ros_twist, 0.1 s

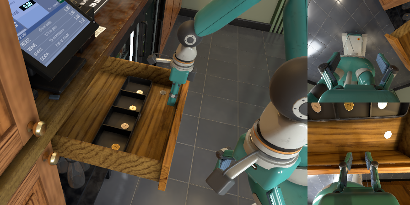R 260 -493 75, 5 -5 -100, -70 -71 0, 37. L 434 -74 244, 0 0 -100, 0 -100 0, 96. Camera 715 33 650, -44 -61 -66, -85 52 9

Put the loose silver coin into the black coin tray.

right_twist: {linear: {x: -0.034, y: -0.099, z: 0.001}, angular: {x: -0.07, y: -0.07, z: 0.00}}
right_gripper: {position: 0.037}
left_twist: {linear: {x: 0.000, y: 0.000, z: 0.000}, angular: {x: 0.00, y: 0.00, z: 0.00}}
left_gripper: {position: 0.096}
